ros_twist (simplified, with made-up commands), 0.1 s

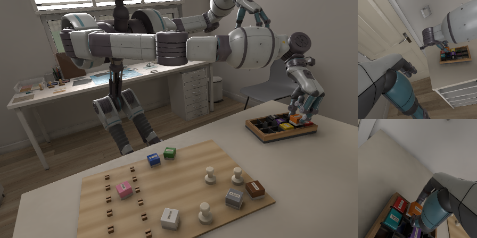R 900 177 70, -13 -24 -96, 83 -56 2, 16, tips 21 32 153, 23 82 154, 9 55 81. L 564 423 324, 0 0 -100, -100 0 0, 119, tips 22 14 152, 30 -130 154, 6 -130 154. Camera 1090 -558 425, -67 59 -44, 70 71 -10

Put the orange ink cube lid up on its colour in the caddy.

right_twist: {linear: {x: 0.001, y: 0.001, z: -0.024}, angular: {x: -0.05, y: 0.02, z: -0.01}}
right_gripper: {position: 0.001}
right_thumb: {thumb_x: 0.000, thumb_y: 0.000, thumb_z: 0.000}
right_index: {index_x: 0.000, index_y: 0.000, index_z: 0.000}
right_middle: {middle_x: 0.000, middle_y: 0.000, middle_z: 0.000}
left_twist: {linear: {x: 0.000, y: 0.001, z: 0.000}, angular: {x: 0.00, y: 0.00, z: 0.00}}
left_gripper: {position: 0.119}
left_thumb: {thumb_x: 0.000, thumb_y: 0.000, thumb_z: 0.000}
left_index: {index_x: 0.000, index_y: 0.000, index_z: 0.000}
left_middle: {middle_x: 0.000, middle_y: 0.000, middle_z: 0.000}
